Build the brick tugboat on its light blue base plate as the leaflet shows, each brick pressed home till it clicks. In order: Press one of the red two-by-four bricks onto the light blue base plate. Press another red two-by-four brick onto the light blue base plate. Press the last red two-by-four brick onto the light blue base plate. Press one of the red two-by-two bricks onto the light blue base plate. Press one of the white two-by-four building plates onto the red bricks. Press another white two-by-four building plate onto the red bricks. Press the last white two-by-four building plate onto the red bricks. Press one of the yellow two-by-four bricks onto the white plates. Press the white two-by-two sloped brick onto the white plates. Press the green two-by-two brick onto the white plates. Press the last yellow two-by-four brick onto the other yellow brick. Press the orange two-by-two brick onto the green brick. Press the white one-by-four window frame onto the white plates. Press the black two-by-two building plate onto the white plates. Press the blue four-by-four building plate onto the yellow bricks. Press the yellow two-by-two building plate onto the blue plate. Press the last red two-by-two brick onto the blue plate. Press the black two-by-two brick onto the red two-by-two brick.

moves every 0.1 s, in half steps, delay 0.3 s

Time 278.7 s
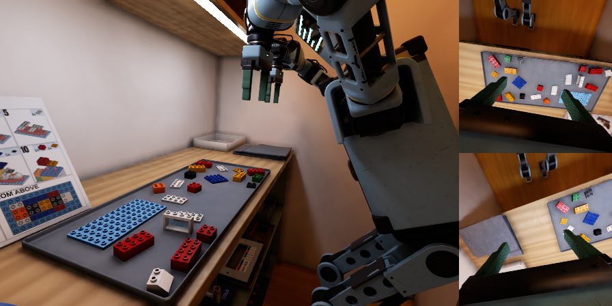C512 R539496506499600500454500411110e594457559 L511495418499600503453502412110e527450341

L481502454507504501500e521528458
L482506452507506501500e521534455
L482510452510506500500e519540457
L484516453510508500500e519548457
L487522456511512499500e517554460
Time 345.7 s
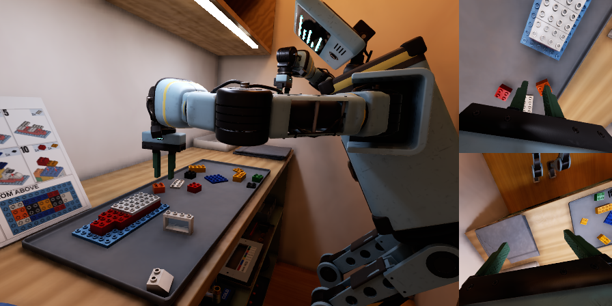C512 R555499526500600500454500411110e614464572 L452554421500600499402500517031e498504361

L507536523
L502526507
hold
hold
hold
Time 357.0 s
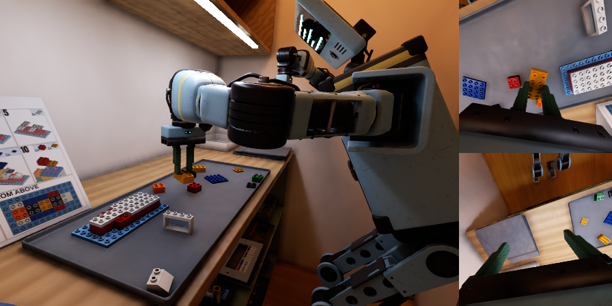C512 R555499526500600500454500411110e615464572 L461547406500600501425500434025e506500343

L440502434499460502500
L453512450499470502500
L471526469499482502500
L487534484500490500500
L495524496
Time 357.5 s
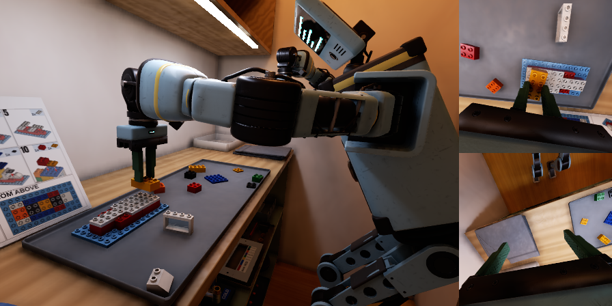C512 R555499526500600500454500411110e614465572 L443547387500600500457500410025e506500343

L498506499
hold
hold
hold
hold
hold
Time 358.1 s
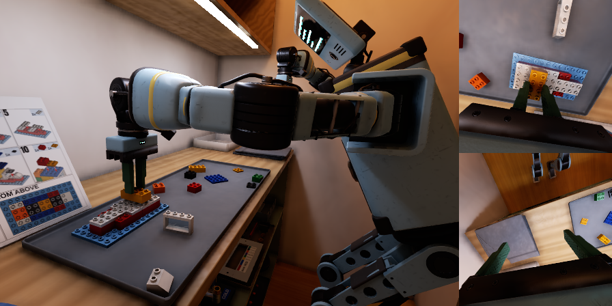C512 R555499526500600500454500411110e614465572 L441551384500600500461500408025e506501343

L500502500500498500500
L502504501
L502504501500498500500
L500506500
L500508500
L500510500
L500520500
L500536500
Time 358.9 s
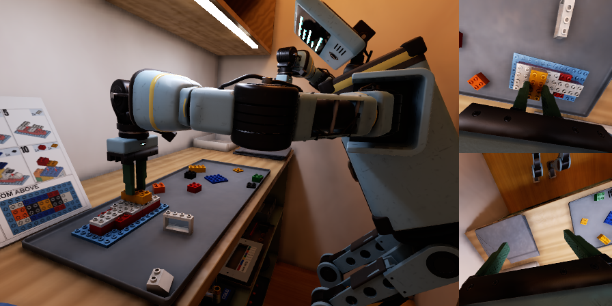C512 R555499526500600500454500411110e614465572 L441553385500600500463500407025e506502343

L500538500
L500530500
L500516500
L500504500
L500502500
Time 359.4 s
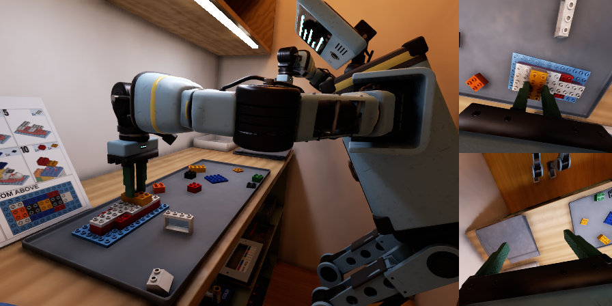C512 R556499526500600500454500411110e614465572 L441554385499600501463500407025e506502343

hold
hold
L500502500498500499510
L500502500498500499506
hold
hold
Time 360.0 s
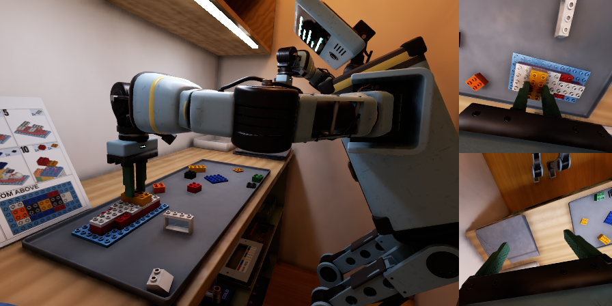C512 R555499526500600500454500411110e614465572 L441553385500600501463500407025e506502343

L504490495
L508470486500498500500
L519464461500492500500
L538476428500486500500
L551492402500482500500
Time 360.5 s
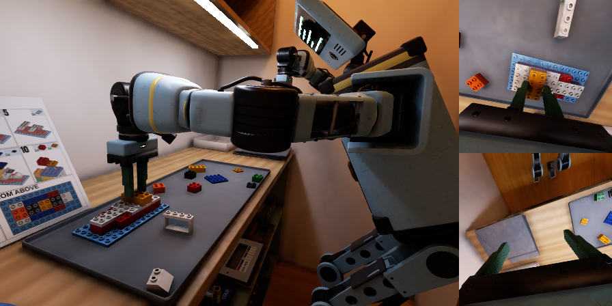C512 R555499526500600500454500411110e614465572 L442552384500600500463500407031e507501342

L557504391500482500500
L557508391500482500500
L557510391500480500500
L555510393498480499500
L552512400500482497500
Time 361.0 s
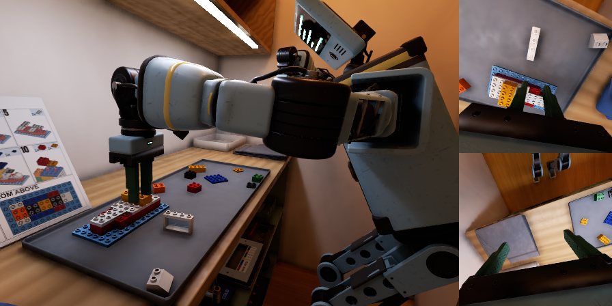C512 R555499526500600500454500411110e614465572 L453548361500600500477500403031e524500323

L547516412501484498500
L538524428500488500500
L527532447498492499500
L515538471498494499500
L507532488
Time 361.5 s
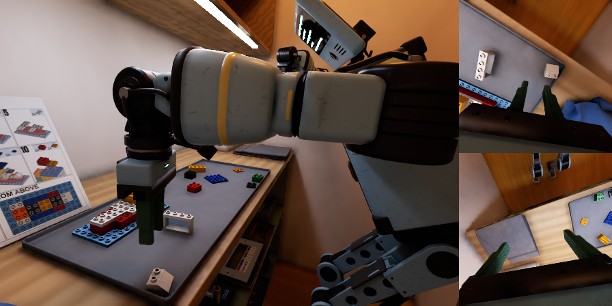C512 R555499526500600500454500411110e614465572 L467552334500600500494500400031e542496311

hold
L500502500
hold
hold
hold
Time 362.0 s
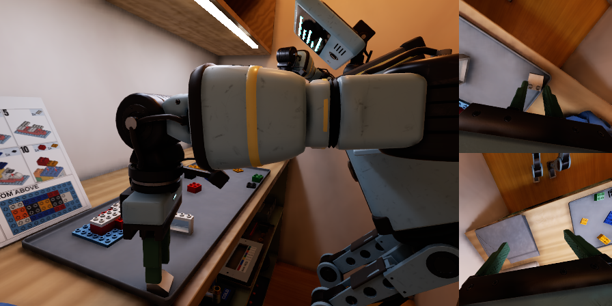C512 R555499526500600500454500411110e614465572 L470559328501600499497500400031e545496311

L499508502502500501500
L497514503
L499514502
L497510500
hold
L500502500499500502484
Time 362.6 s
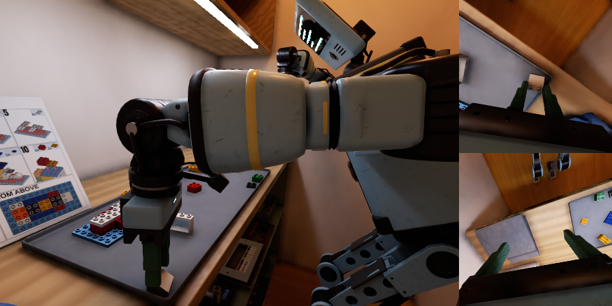C512 R555499526500600500454500411110e614465572 L470561329500600500497500400031e544496311

hold
hold
hold
L500498500
L499478502500502500500e501506498
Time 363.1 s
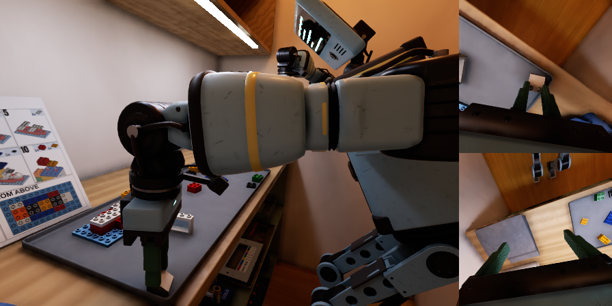C512 R555499526500600500454500411110e614465572 L470562329499600500497500400024e544496311

L493452505500508500500
L479438519501530498500
L465440534501552498500
L456458542500564500500
L453480542498568499500
L452492544498570499500
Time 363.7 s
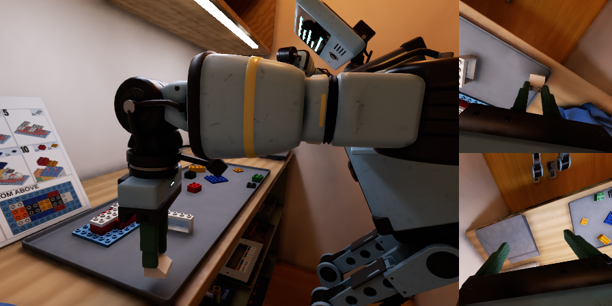C512 R555499526500600500454500411110e614465572 L467551332500600500481500402024e540497312

L454496545500570500500
L452498544500570500500e451502532
L452498544500570500500e453498536
L452496544500570500500e453498539
L455498543500570500500
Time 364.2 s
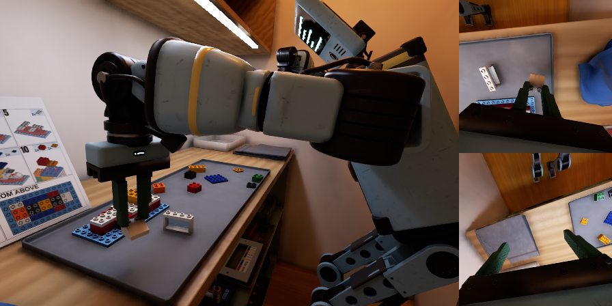C512 R555499526500600500454500411110e614464572 L454546344500600500425500434024e526499321

L455496543500570500500
L454498545500570500500
L455506543500568500500
L456514542500566500500
L467524528500548500500
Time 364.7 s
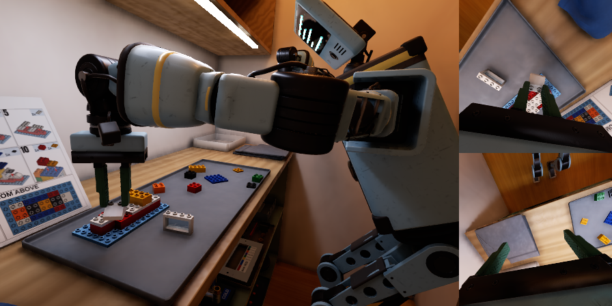C512 R555499526500600500454500411110e614464572 L441545356500600500400500495024e513499334

L482532516500528500500
L492524507502512501500
hold
hold
hold
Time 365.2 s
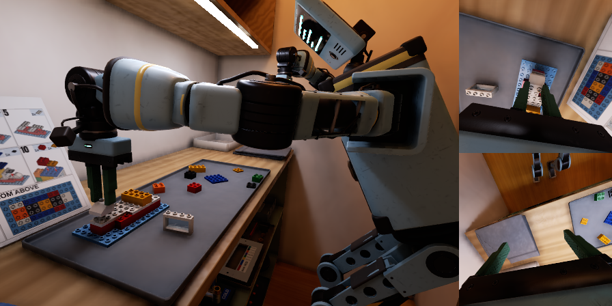C512 R555499526500600500454500411110e614464572 L433551364501600500408500538024e507501342

hold
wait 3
L500502500500502500500
L502504501
L502506501
L500508500
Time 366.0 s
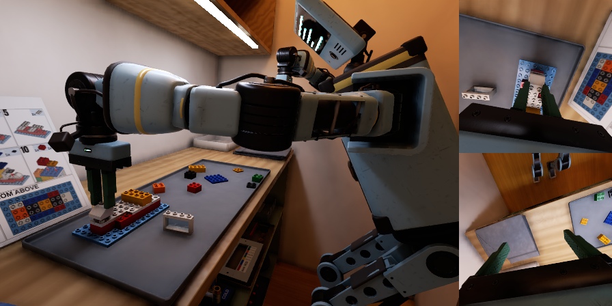C512 R555499526500600500454500411110e614464572 L432551364500600501408500539024e507501342

L500510500
L500518500
L500528500
L498526499
L500522500
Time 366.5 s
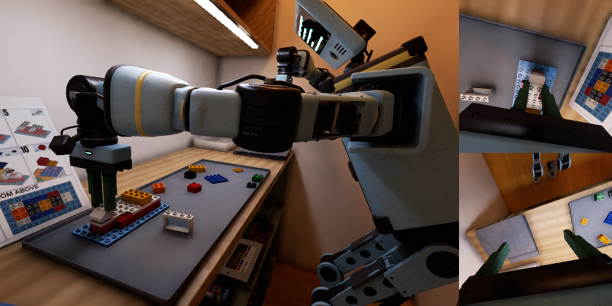C512 R555499526500600500454500411110e614464572 L433553364500600501408499539024e507502342

L500514500
L500504500
L500502500
hold
hold
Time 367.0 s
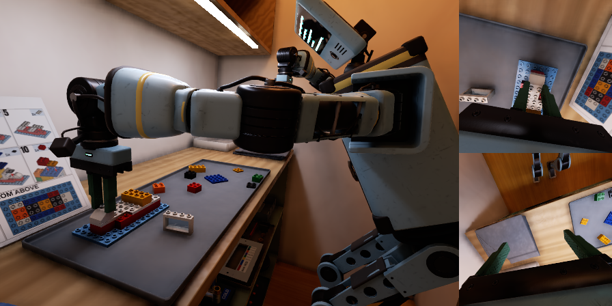C512 R555499526500600500454500411110e614465572 L433554364500600501408499539024e507502342

L500502500498500499510
L500502500498500499506
hold
hold
L505490504
L510470510
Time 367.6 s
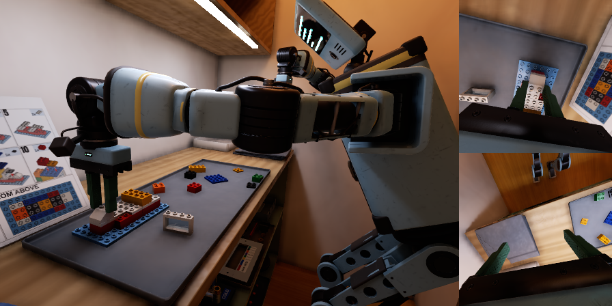C512 R555499526500600500454500411110e614464572 L433554364500600500408500539030e507502342

L527462530e511484483
L555474557500502500500e522484469
L574488577500504500500e522494469
L583500585500504500500
L586504587501504498500
L586506587501504498500
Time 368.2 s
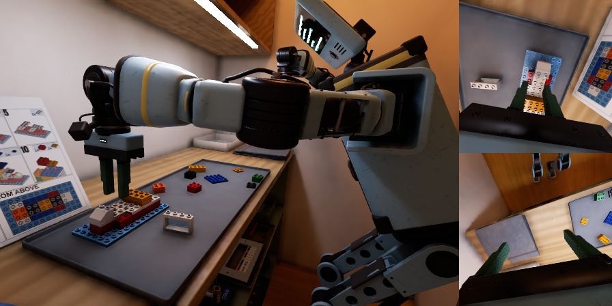C512 R555499526500600500454500411110e614464572 L441547373500600500408500540030e511500337

L588506591
L588506591501504498500
L588506591e486500517
L585506589501504498500e479498529
L587504590500504500500e474502536
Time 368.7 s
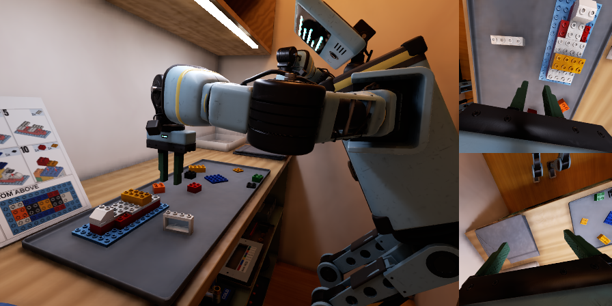C512 R555499526500600500454500411110e614464572 L465548396500600500410500543030e512501335

L588506589500504500500
L589506590501504498500
L587504590501504498500
L587506590e462506580
L587506590501504498500e464502589
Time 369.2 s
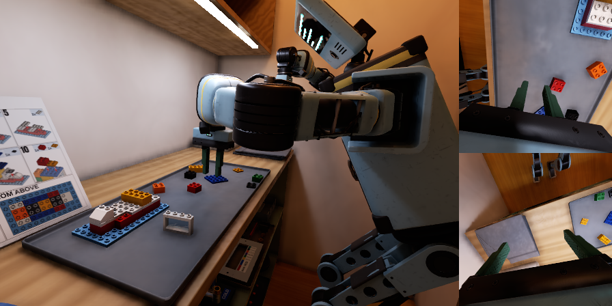C512 R555499526500600500454500411110e614464572 L489550420499600499411500546030e504502347

L585504586
L580506580500504500500
L570512569
L558520559
L541530541501502498500
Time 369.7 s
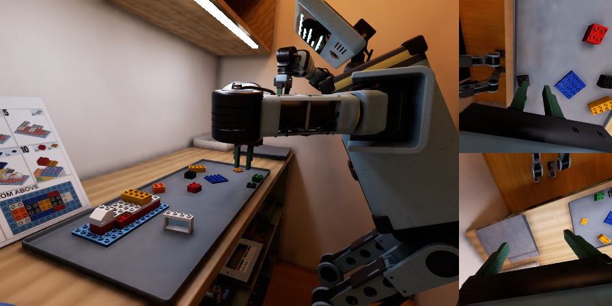C512 R555499526500600500454500411110e614464572 L513551444500600500413500549030e495504372

L522538523
L508530509
L503514503
hold
hold
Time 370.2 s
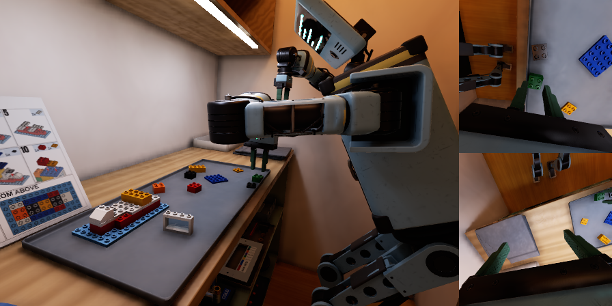C512 R555499526500600500454500411110e614464572 L525558455500600500414500550030e494510385

hold
hold
L500508500e499496502
L500514500
L500512500
L500508500
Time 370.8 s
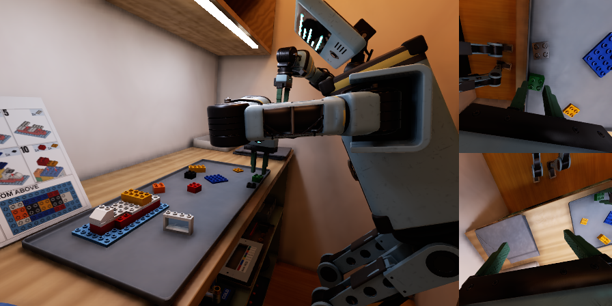C512 R555499526500600500454500411110e614464572 L525559456500600500414500551030e494509385

hold
L500502500500500500484
hold
hold
hold
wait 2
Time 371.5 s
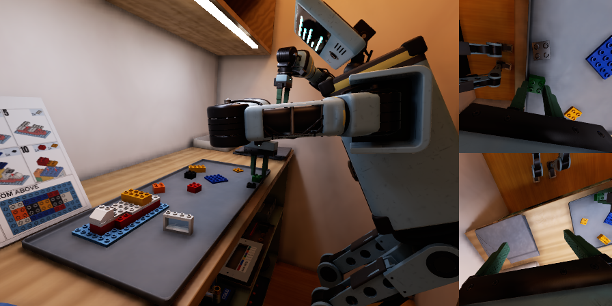C512 R555499526500600500454500411110e614464572 L525562456500600500414500551030e494510385

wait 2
L498498499
L492480494
L483460486
L456458465500498500500
L428466442500496500500
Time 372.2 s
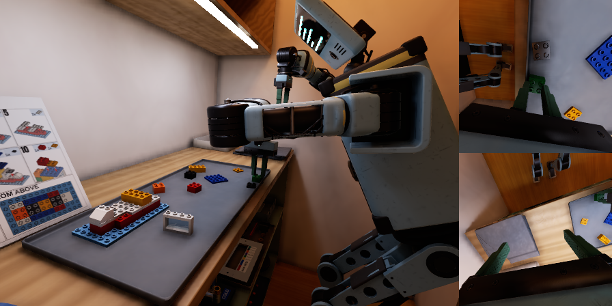C512 R555499526500600500454500411110e614464572 L525561455500600500414500551025e494509384

L411476431500494500500
L405484426
L405488424497496500500e524484419
L406488425497496500500e526484423
L406488425500496500500e527488434
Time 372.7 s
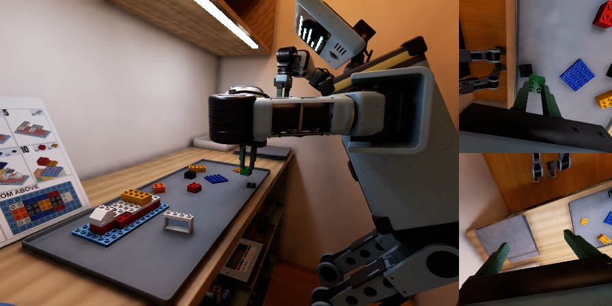C512 R555499526500600500454500411110e614464572 L508552442500600500412500548025e497504364

L405488424500496500500
L402486424499496502500
L404486425499494502500
L406486425
L408488426499496502500
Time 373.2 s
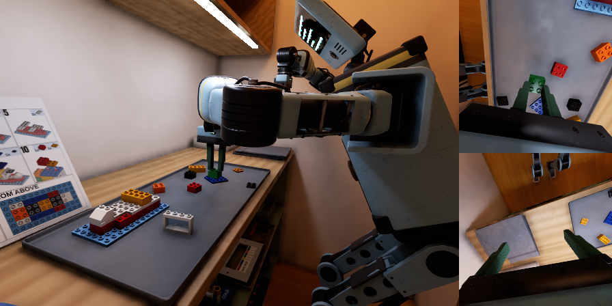C512 R555499526500600500454500411110e614464572 L482548422501600500411501545025e504501347

L410490430499496502500e504492495
L416492435499496502500e499490502
L431502445499496502500e496494505
L445516456
L463524473
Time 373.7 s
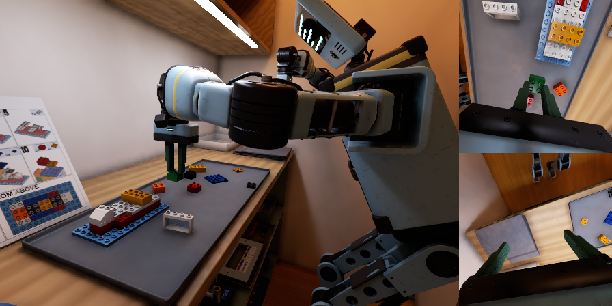C512 R555499526500600500454500411110e615464572 L456545402501600500409501541025e506500344

L482534488
L494524498
hold
hold
hold
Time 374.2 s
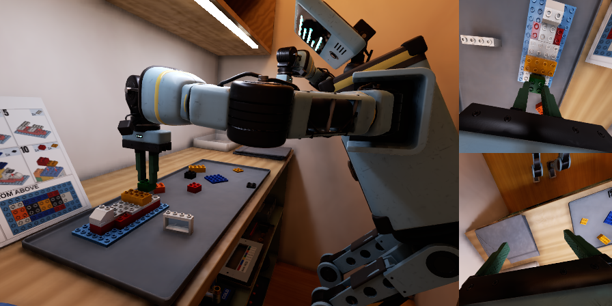C512 R555499526500600500454500411110e614464572 L445551393500600500408501540025e505501345

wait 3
L498502496
L498506493
L499508494
L500508497
L500506500
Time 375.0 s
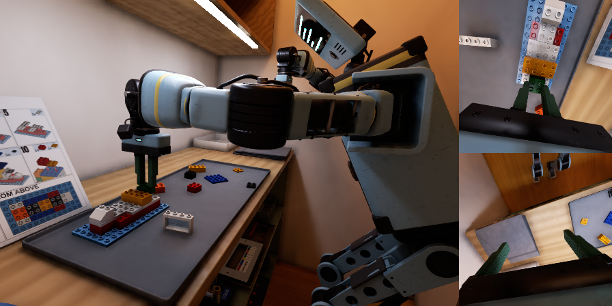C512 R555499526500600500454500411110e614464572 L445551393500600500408500540025e505502345

L500508500
L500518500
L500528500
L500526500
L500522500
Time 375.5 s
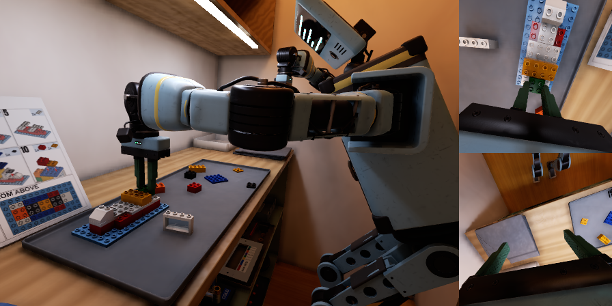C512 R555499526500600500454500411110e614464572 L445553393500600500408500540025e505502345

L500512500
L500504500
L500502500
hold
hold
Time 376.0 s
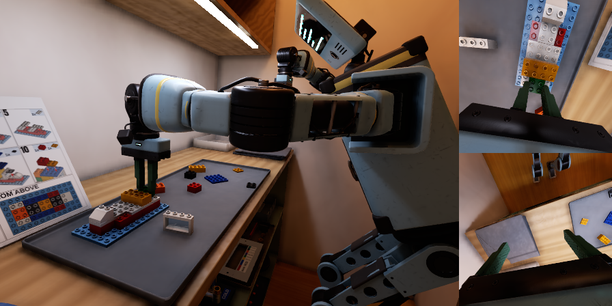C512 R555499526500600500454500411110e614464572 L445553393500600500408500540025e505503345

L500502500500500500510
L500502500500500500506
hold
L500500500498500499497
L501488506
L503468515500496500500
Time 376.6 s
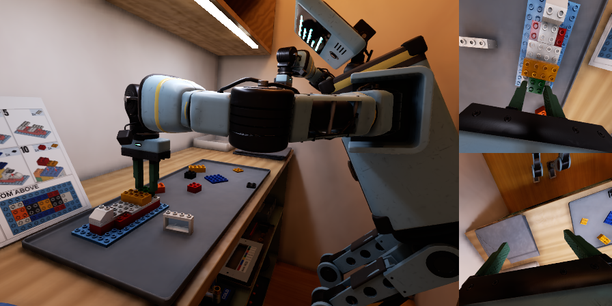C512 R555499526500600500454500411110e614464572 L445554393500600500408500540031e505503344

L510462539502490501531
L519474575500484500500
L525488603500480500500e474490548
L528500612500476500500e474498558
L529506613500474500500e474502564
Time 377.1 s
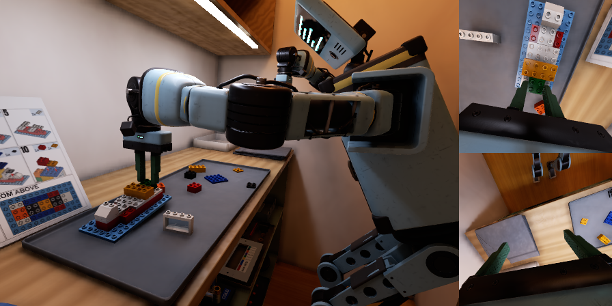C512 R555499526500600500454500411110e614464572 L446548399500600500406500535038e503501349

L529510613500474500500
L531510615500476500500
L530506616502476501500
L530508616500474500500
L530508616500474500500e490500592
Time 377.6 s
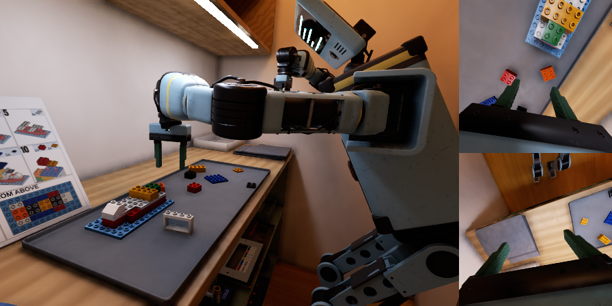C512 R555499526500600500454500411110e614464572 L455549430500600499401500512062e496502368

L528508612502476501500
L526506605502476501500
L524512591500480500500
L521522576500484500500
L514532553502488501500
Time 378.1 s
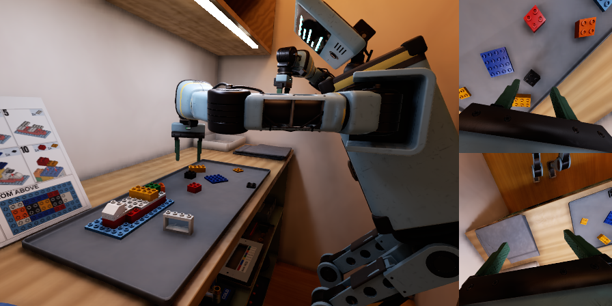C512 R555499526500600500454500411110e614464572 L463551461500600500401500489062e494503393

L507538526502494501500
L502532510
hold
hold
hold
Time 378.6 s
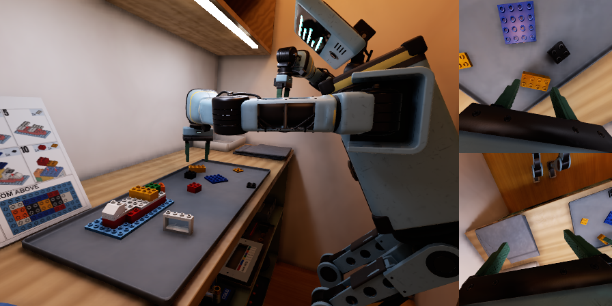C512 R555499526500600500454500411110e614464572 L467558476500600500403500477062e496507404

hold
hold
L500508500
L500514500
L500512500
L499508502
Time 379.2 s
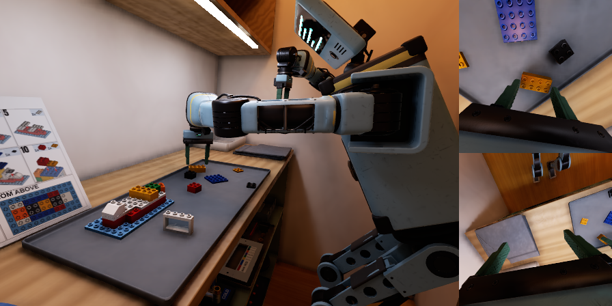C512 R555499526500600500454500411110e614464572 L467559476500600500403500477062e496507404

hold
L500502500500498500484
hold
L500500500500500500500
hold
